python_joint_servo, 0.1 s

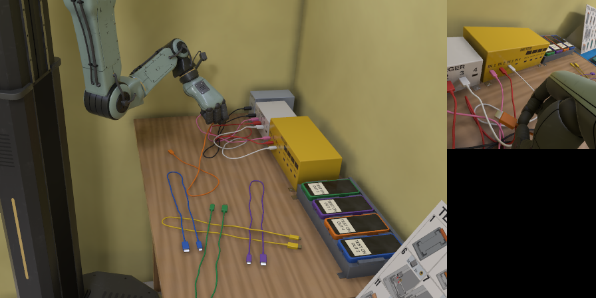R joints -71 0 101 -40 -101 109, 346 339 79, 16 20 -97, 75 -66 -1, 0, tips 22 48 129, 25 65 131, 8 54 76, -13 51 67. Torso joints 761. Base. Camera 520 -1156 830, -8 87 -49, 99 12 5
arm.servo_j([-1.238, 0.004, 1.761, -0.691, -1.758, 1.907])
arm.gripper.move(0.000)
arm.move_thumb(0.022, 0.048, 0.129)
arm.move_index(0.025, 0.065, 0.131)
arm.move_middle(0.008, 0.054, 0.076)
arm.move_ring(-0.013, 0.051, 0.067)
torso.move(0.761)
base.move(0.000, 0.000, 0.000)

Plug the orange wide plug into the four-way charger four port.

arm.servo_j([-1.206, 0.160, 1.582, -0.693, -1.847, 2.096])
arm.move_thumb(0.025, 0.067, 0.116)
arm.move_index(0.029, 0.045, 0.118)
arm.move_middle(0.008, 0.053, 0.076)
